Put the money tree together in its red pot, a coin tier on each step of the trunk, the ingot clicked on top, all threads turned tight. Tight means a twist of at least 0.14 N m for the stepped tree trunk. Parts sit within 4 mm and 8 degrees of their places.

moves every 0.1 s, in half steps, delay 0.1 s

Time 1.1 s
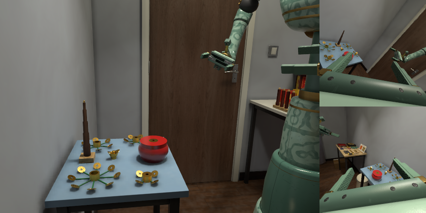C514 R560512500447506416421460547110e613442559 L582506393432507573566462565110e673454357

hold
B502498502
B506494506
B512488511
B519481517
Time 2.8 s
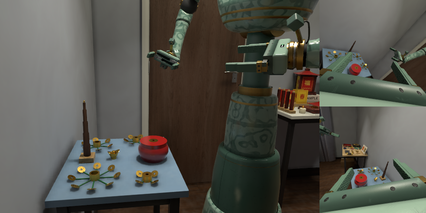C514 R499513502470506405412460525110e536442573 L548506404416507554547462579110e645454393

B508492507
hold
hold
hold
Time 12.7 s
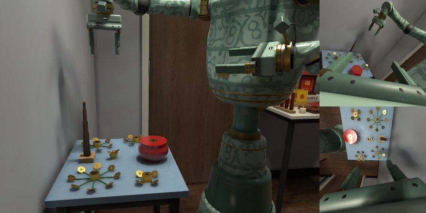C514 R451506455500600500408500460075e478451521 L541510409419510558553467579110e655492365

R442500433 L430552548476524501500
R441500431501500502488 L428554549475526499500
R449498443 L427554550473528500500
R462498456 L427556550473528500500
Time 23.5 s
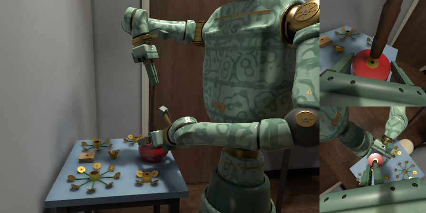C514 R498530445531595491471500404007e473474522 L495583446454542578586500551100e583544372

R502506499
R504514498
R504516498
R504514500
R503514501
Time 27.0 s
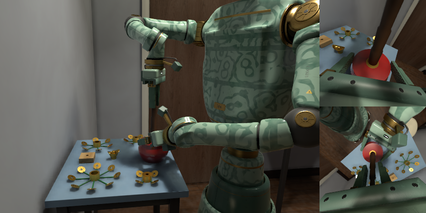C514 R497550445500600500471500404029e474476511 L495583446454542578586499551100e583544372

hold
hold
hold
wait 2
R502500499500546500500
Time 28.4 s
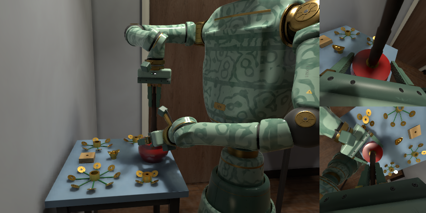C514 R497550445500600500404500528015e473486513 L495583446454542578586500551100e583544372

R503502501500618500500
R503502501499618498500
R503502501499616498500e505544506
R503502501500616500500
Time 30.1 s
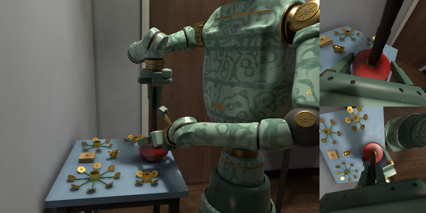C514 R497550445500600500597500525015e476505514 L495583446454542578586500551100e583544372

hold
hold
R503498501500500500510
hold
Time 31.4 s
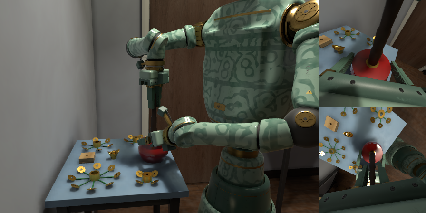C514 R497551445500600500541500591025e474497513 L495583446454542578586499551100e583544372

R501498502499384498500
R501500502500384500500
R500498500498384501500
R500498500499384498500
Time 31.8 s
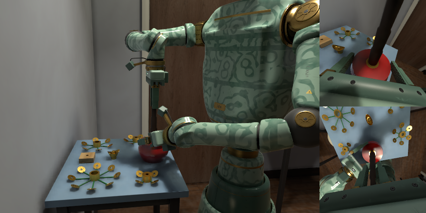C514 R497551445500600500460500592025e474490513 L495583446454542578586499551100e583544372

R501498502499384498500
R500498500500384500500
R500498500500386500500
R500498500500384500500
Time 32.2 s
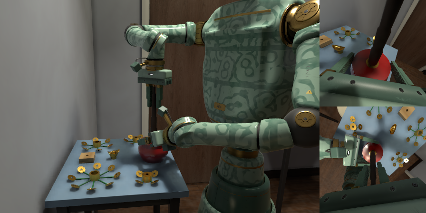C514 R497551445500600500405500533025e473483512 L495583446454542578586499551100e583544372

R501500502500382500500
R501500502500384500500
R500498500499384498500
R500498500499384498500
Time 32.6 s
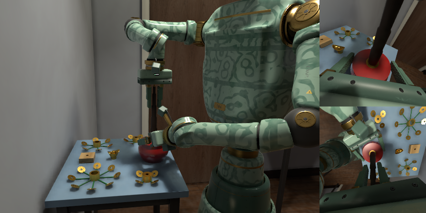C514 R497551445500600500418500443025e474477511 L495583446454542578586499551100e583544372

R500498500500386500500
R501498502500384500500
R503500501500384500500
R502500499500382500500
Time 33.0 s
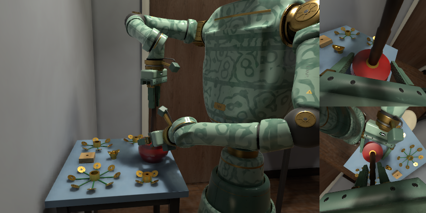C514 R497551445500600500477500403025e474472510 L495583446454542578586499551100e583544372

R500498500500384500500
R501498502500384500500
R500498500500384500500
R500500500500388500500
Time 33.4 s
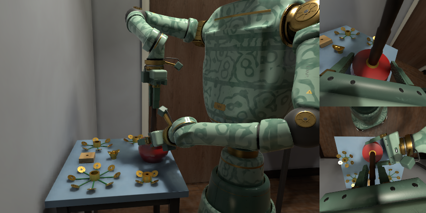C514 R497551445500600500557499418025e475468508 L495583446454542578586499551100e583544372

R500498500500422500500
R501498502500466500500
hold
R501500502500500500475
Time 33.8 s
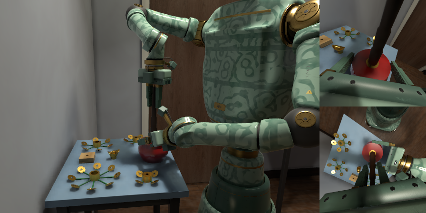C514 R497551445500600500582499442025e476466508 L495583446454542578586499551100e583544372

hold
hold
hold
R502500499500504500500
R502500499500536500500
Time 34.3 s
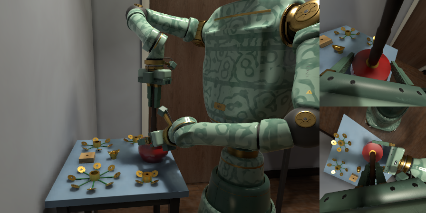C514 R497551445500600500581499441015e476466508 L495583446454542578586499551100e583544372

R500500500500580500500
R501500502500608500500
R503500501500616500500
R502500499500614500500
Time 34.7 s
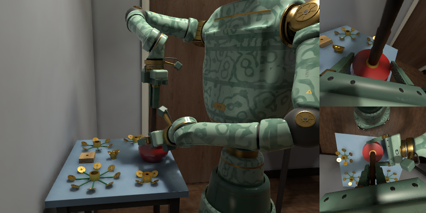C514 R497551445500600500527500404015e475469509 L495583446454543578586499551100e583544371

R502500499500616500500e495528507
R502500499500614500500
R502500499500616500500
R502500499499616498500
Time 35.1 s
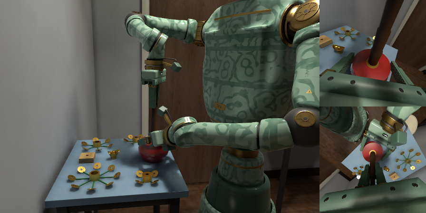C514 R497551445500600501439500420015e474474510 L495583446454543578586499551100e583543372

R502500499497614499500
R503500501498614501500
R502500499500614500500
R502502499500616500500
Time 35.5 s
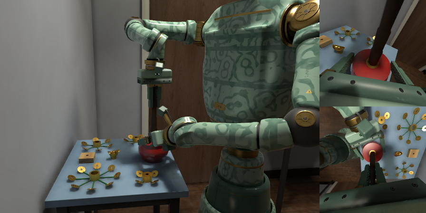C514 R497551445500600500402500480015e473479511 L495583446454542578586500551100e583543372

R502502499500616500500
R502502499498614501500
R502502499498614501500
R502502499500614500500
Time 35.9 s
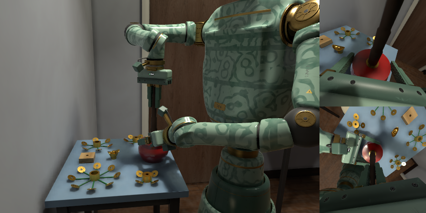C514 R497551445500600500419500558015e473485513 L495583446454543578586500551100e583543372

R502502499500614500500
R503502501500614500500
R503502501500614500500
R503502501500616500500
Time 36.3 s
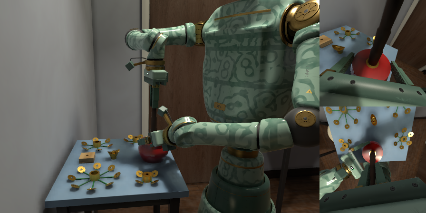C514 R497551445500600500487500599015e474492513 L495583446454543578586499551100e583543372

R503502501500616500500
R503502501500614500500
R503502501500614500500
R503502501502614499500e509544500
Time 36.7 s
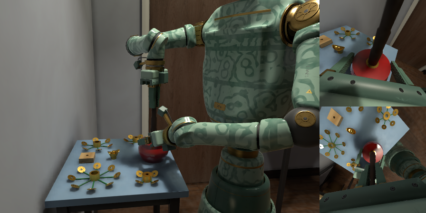C514 R497551445500600500572501569015e475498514 L495583446454543578586500551100e583543372

R503502501502614499500
R503502501500614500500
R503502501500612500500
R504502503500578500500
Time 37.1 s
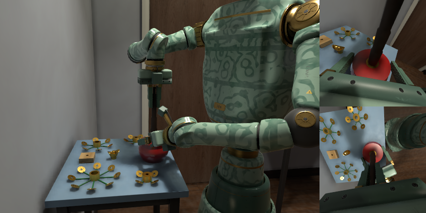C514 R497551445500600500600500506015e477506514 L495583446454542578586500551100e583544372

R503502501499534498500
hold
hold
R504502503502498499510
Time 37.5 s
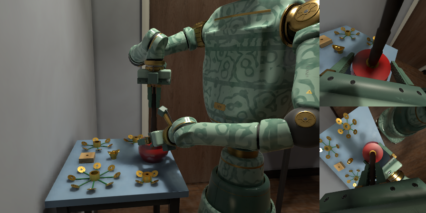C514 R497551445500600499600500490015e477508514 L495583446454542578586499551100e583544372

hold
hold
hold
R502500499500498500500
R502498499500464500500
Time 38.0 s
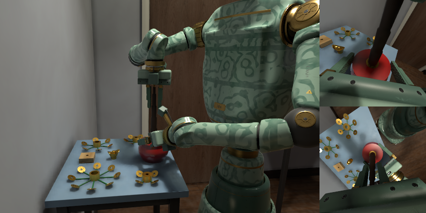C514 R497551445500600500600500493025e477508513 L495583446454542578586499551100e583544372

R500498500500420500500
R500498500499392498500
R500500500499386498500
R500498500497388499500
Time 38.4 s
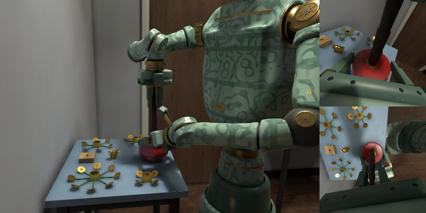C514 R497551445501600500583499555025e476502514 L495583446454542578586499551100e583544372

R499498503498388501500
R501498502500386500500
R500498500500386500500
R500498500500386500500
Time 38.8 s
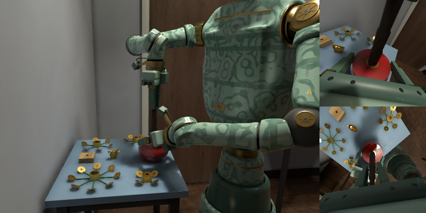C514 R497551445500600500517500599025e474494513 L495583446454542578586499551100e583544372

R500498500500386500500
R500498500499388498500
R500498500499388498500
R501498502500386500500
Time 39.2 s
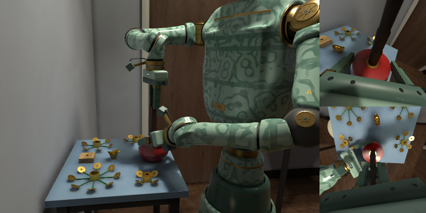C514 R497551445500600500440500580025e473488513 L495583446454542578586499551100e583544372

R501498502500386500500
R500500500500388500500
R500500500500386500500
R500498500500386500500
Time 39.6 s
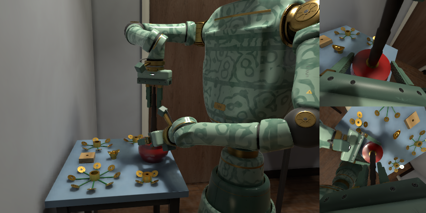C514 R497551445500600500401500511025e473481512 L495583446454542578586499551100e583544372

R500498500499386498500
R502498499499386498500
R502498499500388500500
R501498502500386500500
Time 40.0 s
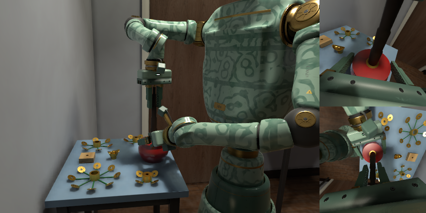C514 R497551445500600500431500428025e474476510 L495583446454542578586499551100e583544372

R501498502500386500500
R501500502500388500500
R500500500500388500500
R500498500500386500500
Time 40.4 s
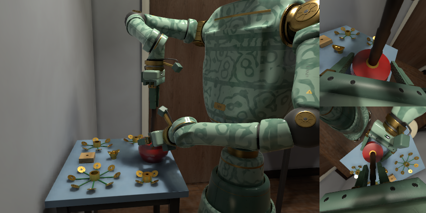C514 R497551445500600500495500400025e475471509 L495583446454542578586499551100e583544372

R500498500500386500500
R500498500500386500500
R500500500500390500500
R501500502500422500500
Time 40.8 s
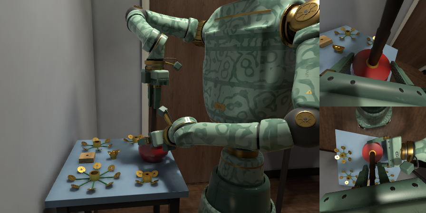C514 R497551445500600500569499427025e475467508 L495583446454542578586499551100e583544372

hold
hold
R500498500501500502475
hold
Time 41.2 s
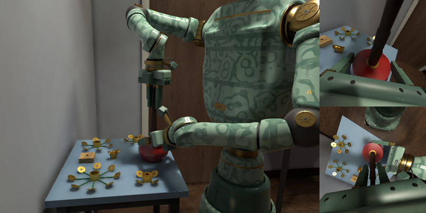C514 R497551445500600500579500438015e476466508 L495583446454542578586499551100e583544372

R500498500500500500500
hold
R502498499500504500500
R502498499500538500500
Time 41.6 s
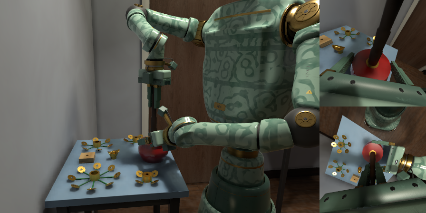C514 R497551445500600500577500436015e476466508 L495583446454542578586500551100e583544372

R500498500500580500500
R500500500500608500500
R502500499500614500500
R502500499500614500500e494526510
